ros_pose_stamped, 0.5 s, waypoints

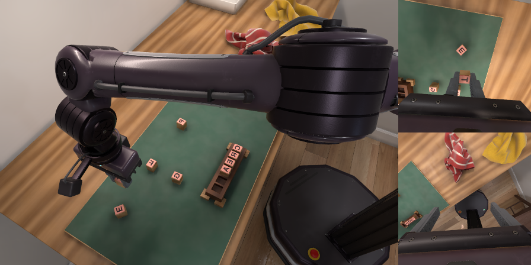R 438 71 341, 0 0 -100, 0 -100 0, 110. L 297 712 94, 0 0 -100, 83 55 0, 21. Base. Camera 5 696 604, 49 -31 -82, -53 -85 0
right_pose: {position: {x: 0.4381, y: 0.0707, z: 0.3413}, orientation: {x: 1.000, y: 0.000, z: -0.001, w: 0.002}}
right_gripper: {position: 0.1100}
left_pose: {position: {x: 0.2966, y: 0.7124, z: 0.0938}, orientation: {x: 0.473, y: 0.881, z: 0.001, w: 0.001}}
left_gripper: {position: 0.0208}
base: {forward: 0.0000, left: 0.0000, turn_left: 0.000}

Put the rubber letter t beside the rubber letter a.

right_pose: {position: {x: 0.4379, y: 0.0701, z: 0.3416}, orientation: {x: 1.000, y: 0.000, z: -0.001, w: 0.002}}
left_pose: {position: {x: 0.2189, y: 0.5530, z: 0.0916}, orientation: {x: 0.494, y: 0.869, z: -0.002, w: 0.002}}
left_gripper: {position: 0.0118}
base: {forward: 0.0000, left: -0.0001, turn_left: 0.000}
